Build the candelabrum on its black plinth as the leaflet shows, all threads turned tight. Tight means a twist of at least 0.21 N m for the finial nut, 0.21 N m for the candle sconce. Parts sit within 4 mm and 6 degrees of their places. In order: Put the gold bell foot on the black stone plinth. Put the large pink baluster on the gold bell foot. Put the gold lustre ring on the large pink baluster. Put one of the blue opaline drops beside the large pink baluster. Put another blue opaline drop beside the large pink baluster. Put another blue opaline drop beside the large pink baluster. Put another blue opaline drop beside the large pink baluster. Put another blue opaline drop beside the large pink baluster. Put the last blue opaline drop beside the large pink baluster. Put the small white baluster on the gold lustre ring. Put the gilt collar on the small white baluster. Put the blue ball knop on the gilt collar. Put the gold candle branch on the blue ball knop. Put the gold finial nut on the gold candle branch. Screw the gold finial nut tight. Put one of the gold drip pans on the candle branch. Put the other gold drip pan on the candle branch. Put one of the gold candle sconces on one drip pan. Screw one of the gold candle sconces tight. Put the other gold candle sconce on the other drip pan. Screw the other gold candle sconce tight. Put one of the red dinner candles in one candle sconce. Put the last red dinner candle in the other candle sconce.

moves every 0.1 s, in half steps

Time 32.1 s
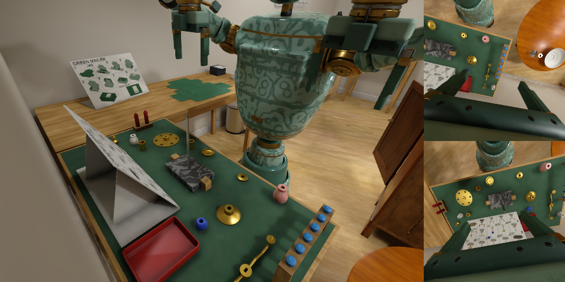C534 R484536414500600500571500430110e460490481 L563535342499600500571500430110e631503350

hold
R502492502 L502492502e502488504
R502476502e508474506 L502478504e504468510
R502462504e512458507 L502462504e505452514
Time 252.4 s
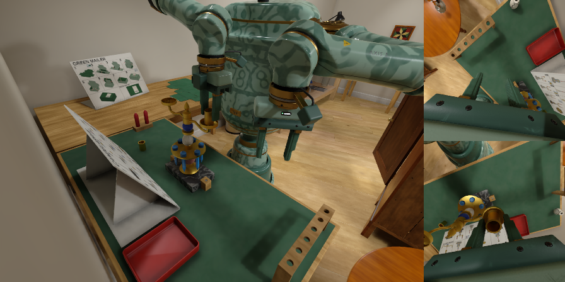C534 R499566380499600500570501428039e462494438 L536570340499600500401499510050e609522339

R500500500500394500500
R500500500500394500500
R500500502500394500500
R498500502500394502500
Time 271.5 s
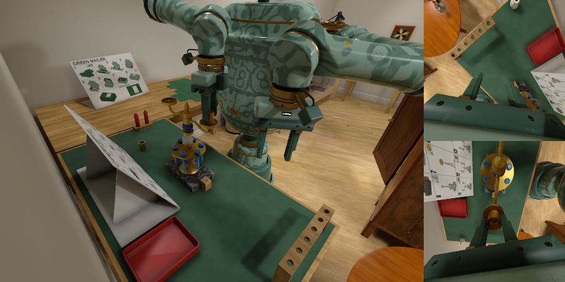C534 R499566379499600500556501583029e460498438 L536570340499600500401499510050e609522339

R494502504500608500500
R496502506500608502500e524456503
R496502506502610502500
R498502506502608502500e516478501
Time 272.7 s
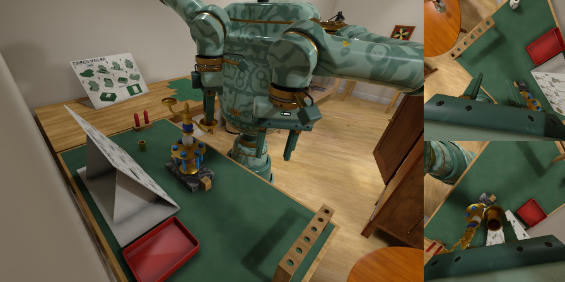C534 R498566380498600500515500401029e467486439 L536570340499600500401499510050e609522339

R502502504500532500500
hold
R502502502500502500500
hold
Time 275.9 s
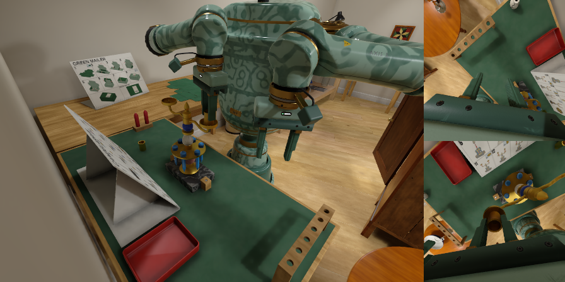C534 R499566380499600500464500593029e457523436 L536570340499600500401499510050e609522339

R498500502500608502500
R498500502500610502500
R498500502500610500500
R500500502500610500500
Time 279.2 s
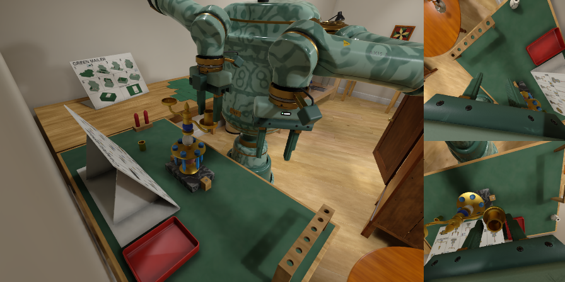C534 R499566380499600500570501429050e462493439 L536570340499600500401499510050e609522339

hold
R500472502
R498446502500498500506
R484448505500492500500
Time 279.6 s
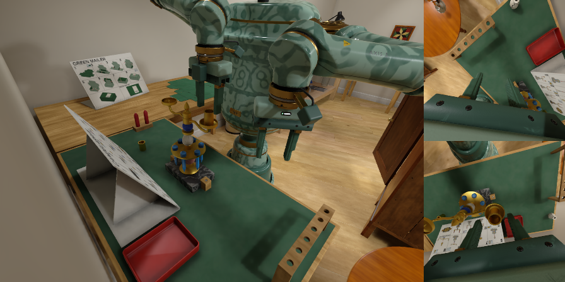C534 R498559380499600500571501430056e462490440 L536570340499600500401499510050e609522339

R466464508500480502500
R436484509498464502500
R413502514496450502500
R401512521496440502500
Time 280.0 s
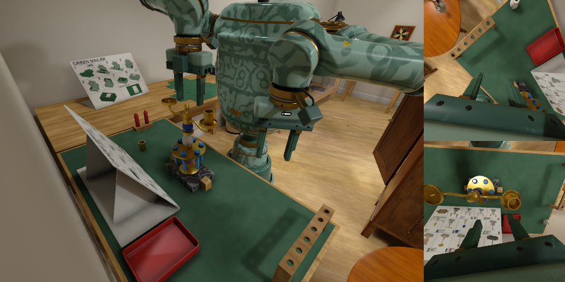C534 R483557383498600498589501455056e453492446 L536570340499600500401499510050e609522339

R399518525498438502500
R401528529498436502500
R407538533498436502500
R412546538500438502500
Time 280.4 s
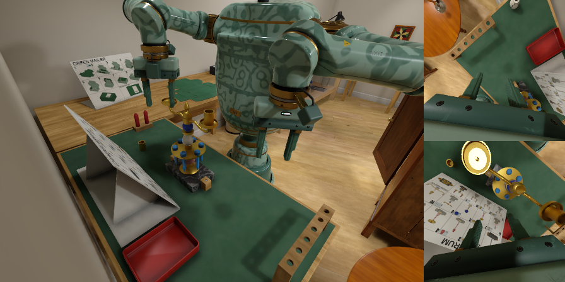C534 R461564390499600496600501503056e438504457 L536570340499600500401499510050e609522339

R416552542500440502500
R422556548500440502500
R428560550500442502500
R435564553502446502500
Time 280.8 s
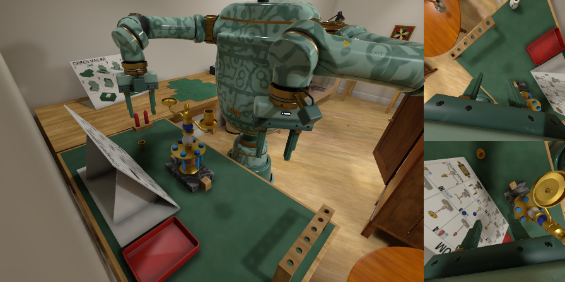C534 R444577400500600497588501547056e429518471 L536570340499600500401499510050e609522339

R443568559502448502500
R451572562502452502500
R457574564502456502500
R463576566500458502500
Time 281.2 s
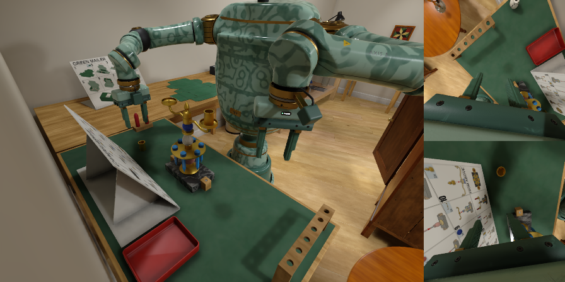C534 R434593414501600499566501575056e425530484 L536570340499600500401499510050e609522339

R467576568500460504500
R469576570502460504500
R471576567502460502500
R471572561500464502500
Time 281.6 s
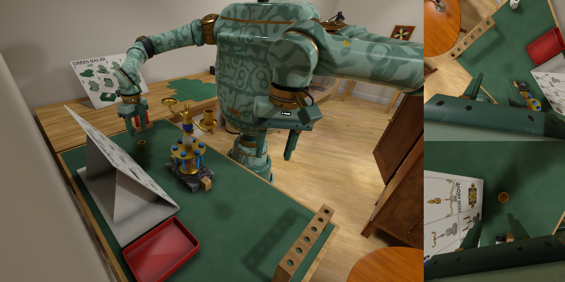C534 R427611429500600500539500592056e425540498 L536570340499600500401499510050e609522339

R475562555500468504500
R482540537500478502500
R491520518500490500500
R496508508500496502500
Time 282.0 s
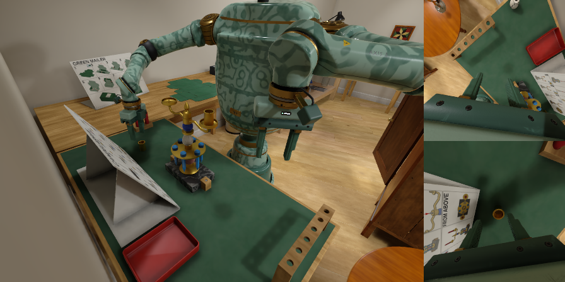C534 R423619436499600500526500597056e427544505 L536570340499600500401499510050e609522339

hold
hold
hold
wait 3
R506526506502500498500
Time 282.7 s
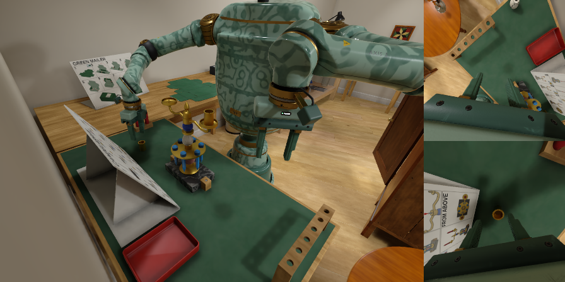C534 R424619437498600500526500597056e427544506 L536570340499600500401499510050e609522339

R510554510
R510564510502502500500
R506560506
R502538502
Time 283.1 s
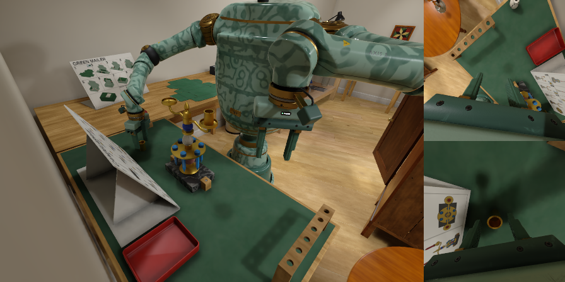C534 R425632438499600502527499596056e429550504 L536570340499600500401499510050e609522339

R500516500498500500460
R500504500498500500460
R502502500500500500464
hold
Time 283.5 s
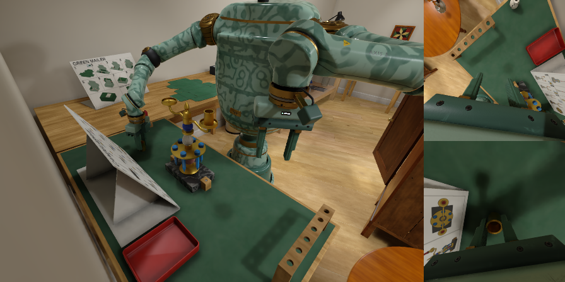C534 R425634438499600501527499596029e429551504 L536570340499600500401499510050e609522339

hold
hold
hold
R502476502500498500500
R502446500500494500500
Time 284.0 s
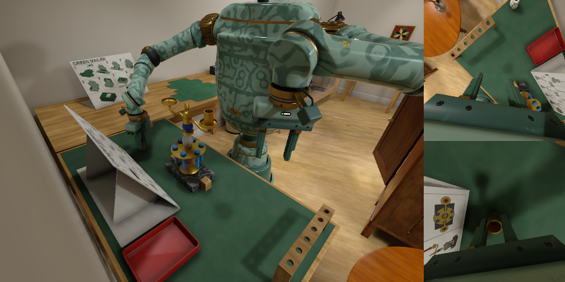C534 R425630438499600501525499597029e429551504 L536570340499600500401499510050e609522339

R504420494500476500500
R507406488500456498500
R509400484500444498500
R511400483502438500500
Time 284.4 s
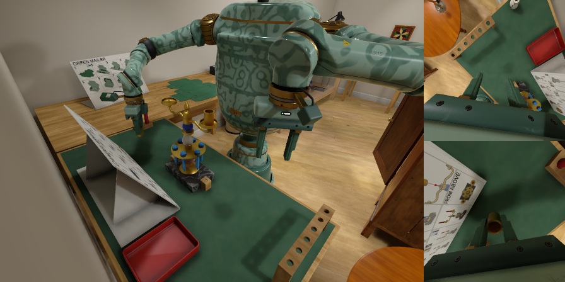C534 R427610435499600501491499600029e426542506 L536570340499600500401499510050e609522339

R515400483502436500500e487452487
R521400481502438498500
R525402481500438498500
R529404481500438500500
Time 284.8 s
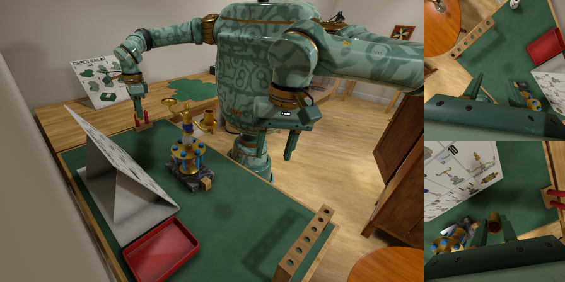C534 R432589431500600501447499585029e424532502 L536570340499600500401499510050e609522339

R535404480502440500500
R541408480502440500500
R549414478500440500500
R559422477500438498500
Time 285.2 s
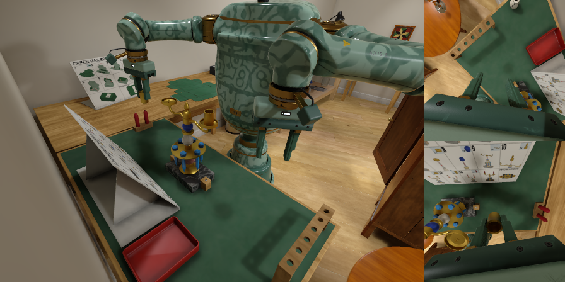C534 R441570426499600501415499552029e423523496 L536570340499600500401499510050e609522339

R571438475500438498500
R581458472500440500500
R583478474500446500500
R577496478500454500500
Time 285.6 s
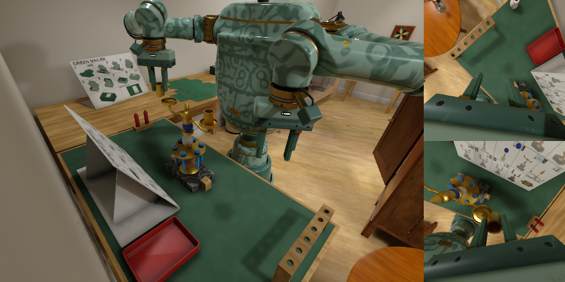C534 R458562420499600502401499511029e425518483 L536570340499600500401499510050e609522339

R551502485500470498500
R528502493500486498500
R512502497
R504500500498498500500
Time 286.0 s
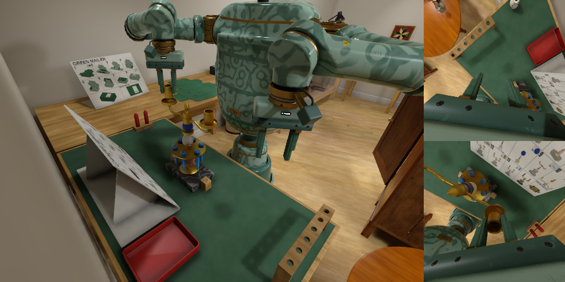C534 R464563418499600501400499500029e426519478 L536570340499600500401499510050e609522339

hold
R500498502500500500500
hold
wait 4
R500510500500502500500
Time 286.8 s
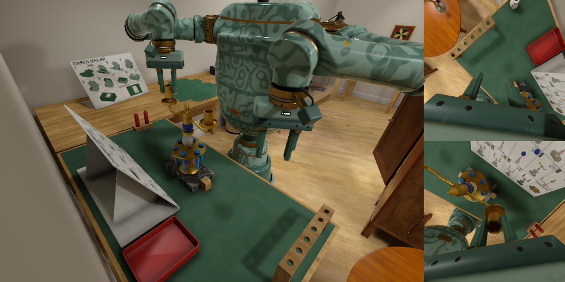C534 R464563419499600501400499500029e426519478 L536570340499600500401499510050e609522339

R500518500
R500518500
R500514500
R502510500
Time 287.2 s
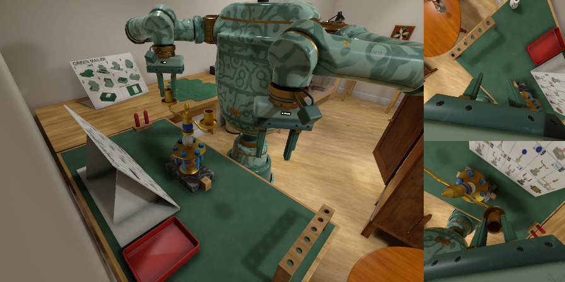C534 R464567419499600501400499501029e426522478 L536570341499600500401499510050e609522339

hold
hold
R502502500498516500500
R502502500498536500500
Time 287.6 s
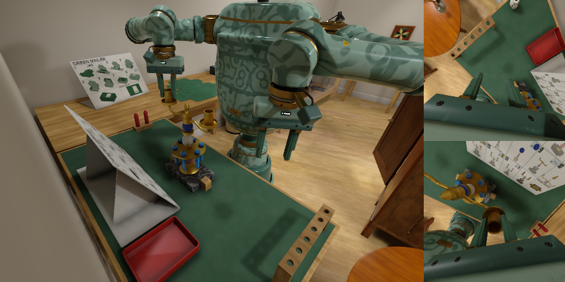C534 R464567418499600501400499510029e426522478 L536570340499600500401499510050e609522339

R502502500500566500500
R502502500500594500500
R502502502500606500500
R502502502500608500500
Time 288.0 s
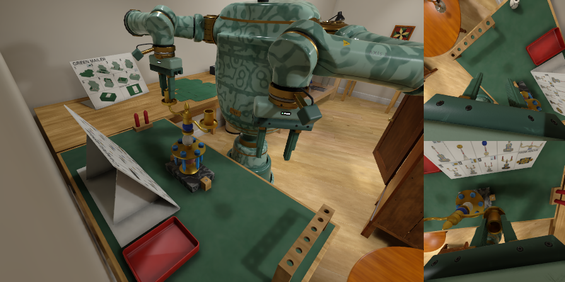C534 R464567418499600500424499564029e426515479 L536570340499600500401499510050e609522339

R504502502500608500500
R504502502500606500500
R504504502500606500500
R504504502500606500500
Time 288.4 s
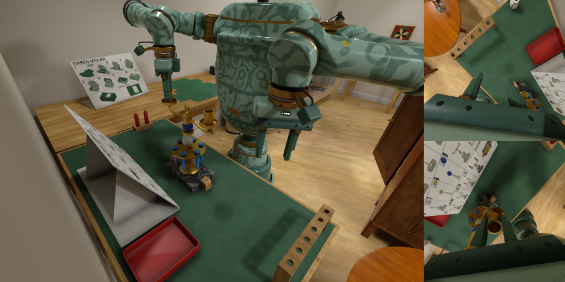C534 R463567419499600501506500600029e427506480 L536570340499600500401499510050e609522339

R504504500500606500500
R506504500500608500500e508474496
R506504500500608500500
R506504500500606500500
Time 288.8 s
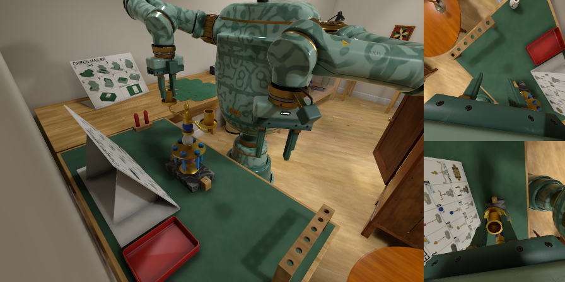C534 R463567419499600501577500564029e429499479 L536570341499600500401499510050e609522339

R506504500498608500500
R506504500498608500500
R506504498498606500500
R506504498498606500500
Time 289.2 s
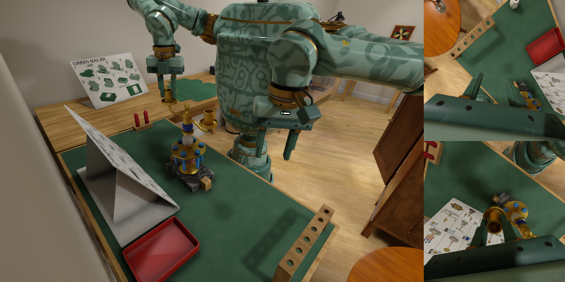C534 R464567419499600501599501487029e432491479 L536570341499600500401499510050e609522339

R506504498500608500500
R506504498500608500500
R506504498498608502500
R506504498500606502500
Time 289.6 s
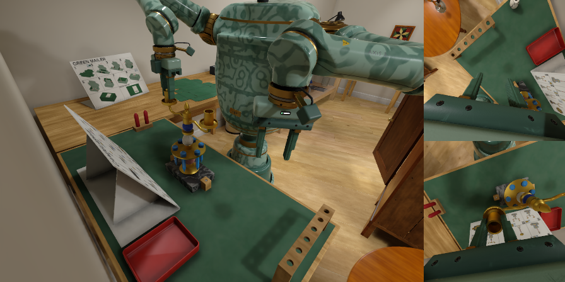C534 R464567419499600501557501418029e437482478 L536570341499600500401499510050e609522339

R504504498500606500500e523470489
R504504498500602500500e517480489
R504504498500582500500
R504504498500560500500
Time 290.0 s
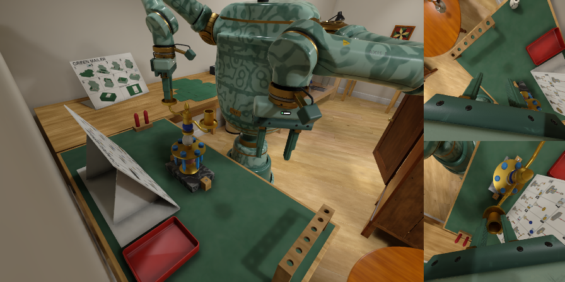C534 R464567419499600501493501400028e441476476 L536570341499600500401499510050e609522339

R504500498500532500500
R504498498
hold
hold
R504496498
R504494498
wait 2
R502498500
hold
